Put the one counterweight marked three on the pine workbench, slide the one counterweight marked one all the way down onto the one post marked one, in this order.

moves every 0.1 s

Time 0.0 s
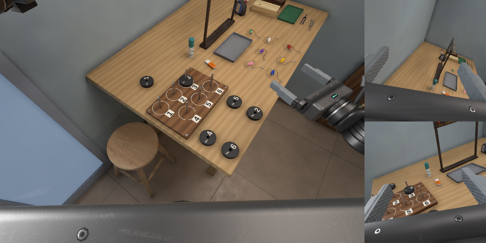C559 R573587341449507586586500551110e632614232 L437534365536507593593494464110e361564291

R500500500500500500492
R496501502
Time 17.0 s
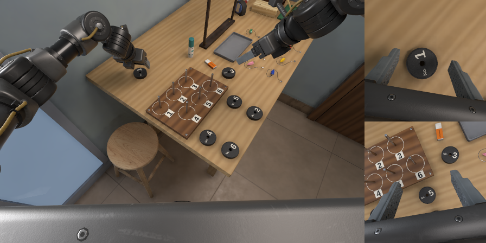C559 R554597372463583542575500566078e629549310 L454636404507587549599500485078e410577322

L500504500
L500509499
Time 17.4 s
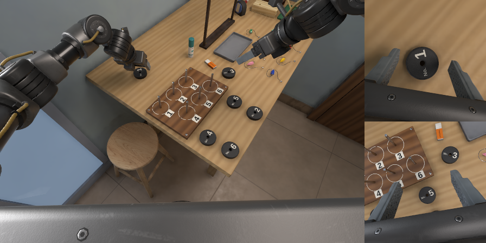C559 R554597372463583542575500566078e629549310 L454640404507587549599500485078e410579321

L500520500
R500500500 L500515500
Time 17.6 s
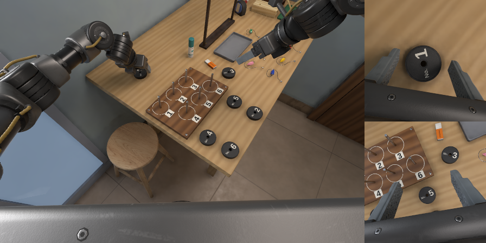C559 R554597372463583542575500566078e629549310 L454644404507587549599500485078e411581321

L500508500
L500505499
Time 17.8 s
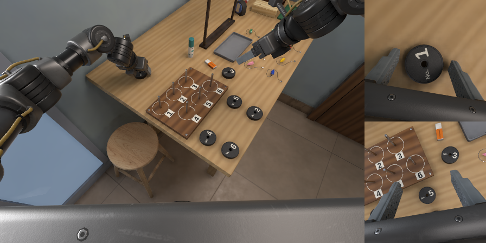C559 R554597372463583542575500566078e629549310 L454646404507587549599500485078e411581320

hold
hold
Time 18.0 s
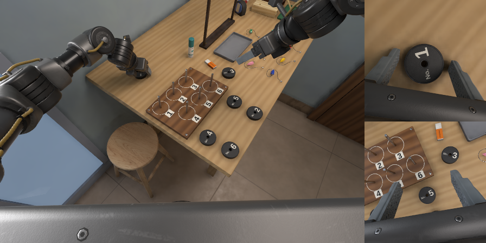C559 R554597372463583542575500566078e629549310 L454647404508587549599500485078e411582320

hold
L500500500500500500470
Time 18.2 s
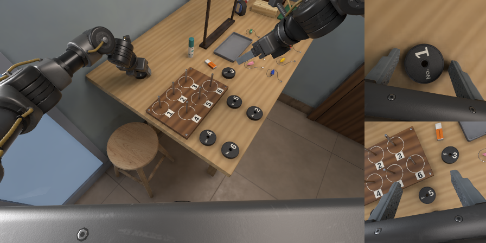C559 R554597372463583542575500566078e629549310 L454647404508587549599500485078e411582320

hold
hold
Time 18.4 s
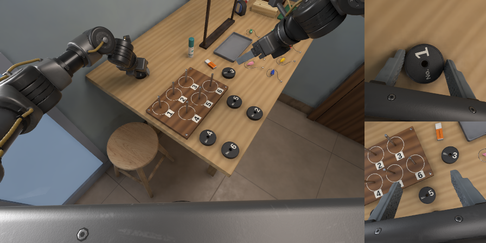C559 R554597372463583542575500566078e629549310 L454647404507587549599500485060e411582320

hold
hold
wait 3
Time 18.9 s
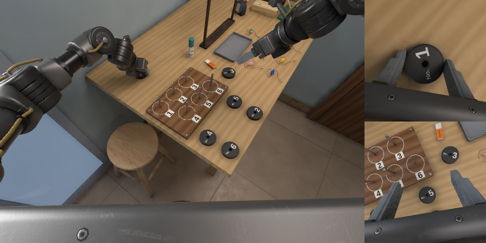C559 R554597372463583542575500566078e629549310 L454647404507587549599500485060e411582320

L500493500
L500485499
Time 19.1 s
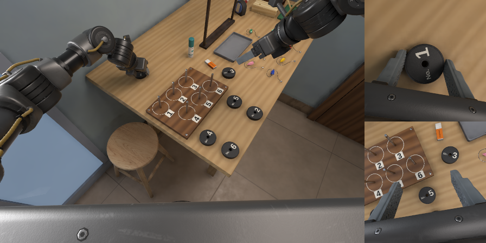C559 R554597372463583542575500566078e629549310 L454645404507587549599500485060e411582320

L502473497
L505466490500501500500
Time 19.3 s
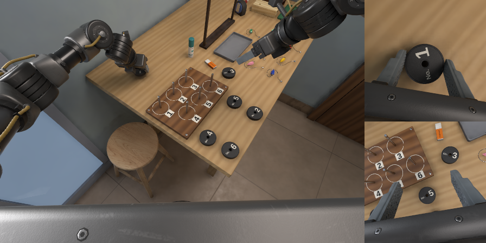C559 R554597372463583542575500566078e629549310 L455640403508587549599500485060e410580320

L512462479500502500500
L518463467500504500500
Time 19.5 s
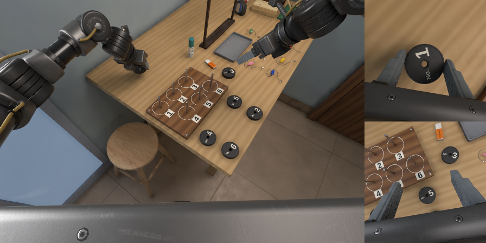C559 R554597372463583542575500566078e629549310 L457633398508587549599500483060e408578321

L523468459500505500500e490486501
L524472455500505500500e490476504
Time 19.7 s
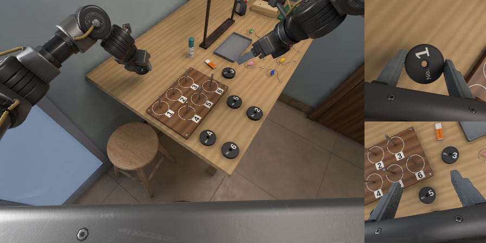C559 R554597372463583542575500566078e629549310 L462627390510586550598500480060e406576321

L525476453500505500500e492467507
L526479451499506500500e496465508
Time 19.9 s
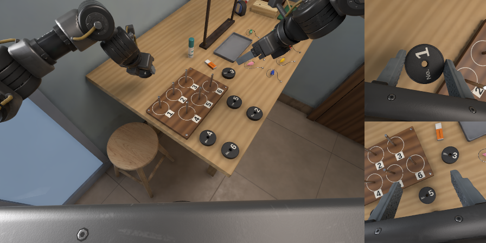C559 R554597372463583542575500566078e629549310 L467623381512586550597500476060e404570322

L526483451499506500500e502461509
L526487451499505500500e507461509
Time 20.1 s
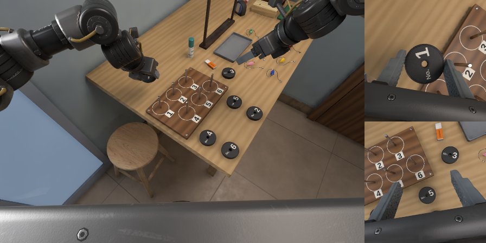C559 R554597372463583542575500566078e629549310 L472620372514586549596500473060e404563324

L526492451499505500500e511459510
L523498454499504500500e516463509
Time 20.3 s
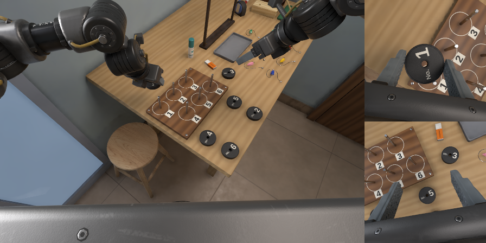C559 R554597372463583542575500566078e629549310 L477618363515586548595500470060e406556325

L517506465499503500500e516472506
L511510478e513483504
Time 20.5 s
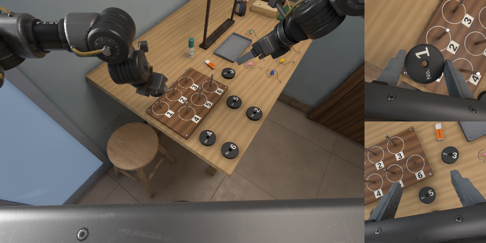C559 R553598372463583542575500566078e629550310 L480621357516586548595500468060e409551327

L505511490e508489502
L501507496e504493500
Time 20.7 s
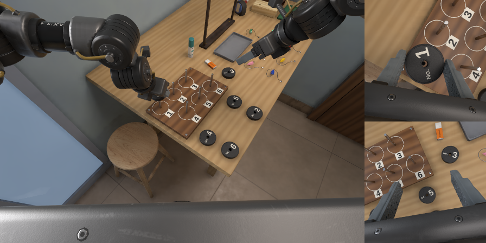C559 R554597372463583542575500566078e629549310 L481622355516587547595500468060e411548328

hold
L500500499
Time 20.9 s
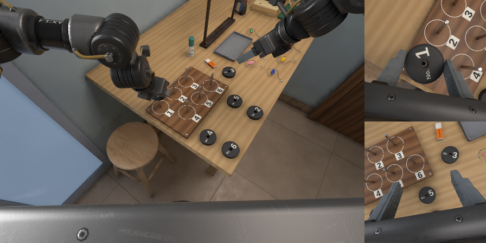C559 R554596372463583542575500566078e629549310 L481621355516587547595500468060e411546327

hold
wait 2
L500500499
